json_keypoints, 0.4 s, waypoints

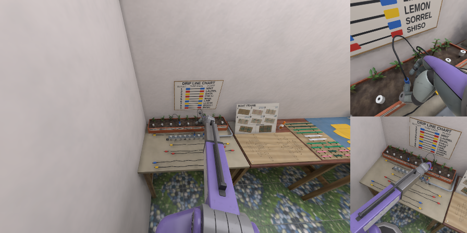R 810 -252 117, 45 49 -74, 57 -80 -18, 13, tips 17 25 104, 17 70 106, 6 36 87, -8 31 78, -18 32 70. Base. Camera 39 151 893, 74 -17 -65, -23 -97 0
{"arm": {"points": [755.3, -311.0, 206.6, 800.2, -238.9, 120.2, 819.0, -265.2, 114.3], "thumb": [17.0, 25.4, 104.0], "index": [17.3, 70.4, 105.6], "middle": [6.0, 36.0, 86.6], "ring": [-8.2, 31.4, 78.2], "little": [-18.2, 31.9, 70.4]}, "base": [0.0, 0.0, 0.000]}

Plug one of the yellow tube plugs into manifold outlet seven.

{"arm": {"points": [736.7, -282.5, 286.2, 767.9, -208.3, 195.4, 792.7, -233.3, 190.5], "thumb": [17.0, 23.7, 104.0], "index": [17.3, 71.4, 105.6], "middle": [5.8, 36.2, 86.6], "little": [-17.8, 32.0, 70.5]}, "base": [0.0, 0.1, 0.000]}
